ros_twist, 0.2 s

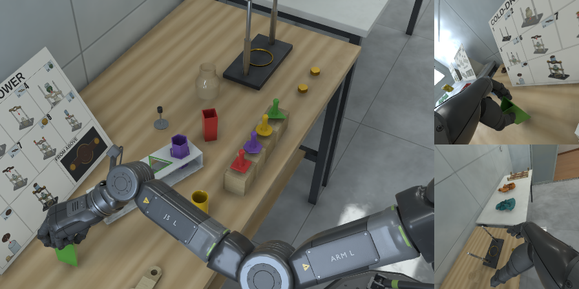R 382 -302 1201, 76 16 -62, 3 -98 -22, 96, tips 15 -12 123, 21 106 124, 4 106 125, -13 107 122, -28 104 102. L 685 445 848, 18 17 -97, -72 -65 -24, 27, tips 15 -24 124, 24 -66 125, 6 -67 125, -10 -40 61, -21 -40 55. Base. Camera 100 854 1800, 34 -60 -72, -87 -50 1

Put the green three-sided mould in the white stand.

right_twist: {linear: {x: 0.000, y: 0.000, z: 0.000}, angular: {x: 0.00, y: 0.00, z: 0.00}}
right_gripper: {position: 0.096}
right_thumb: {thumb_x: 0.000, thumb_y: 0.000, thumb_z: 0.000}
right_index: {index_x: 0.000, index_y: 0.000, index_z: 0.000}
right_middle: {middle_x: 0.000, middle_y: 0.000, middle_z: 0.000}
right_ring: {ring_x: 0.000, ring_y: 0.000, ring_z: 0.000}
right_little: {little_x: 0.000, little_y: 0.000, little_z: 0.000}
left_twist: {linear: {x: -0.002, y: -0.003, z: 0.088}, angular: {x: 0.00, y: 0.00, z: 0.00}}
left_gripper: {position: 0.013}
left_thumb: {thumb_x: 0.000, thumb_y: -0.007, thumb_z: -0.004}
left_index: {index_x: 0.000, index_y: 0.000, index_z: 0.000}
left_middle: {middle_x: 0.000, middle_y: 0.000, middle_z: 0.000}
left_ring: {ring_x: 0.000, ring_y: -0.005, ring_z: -0.007}
left_little: {little_x: 0.000, little_y: -0.003, little_z: -0.006}
cmd_vel: {linear: {x: 0.000, y: 0.000}, angular: {z: 0.00}}
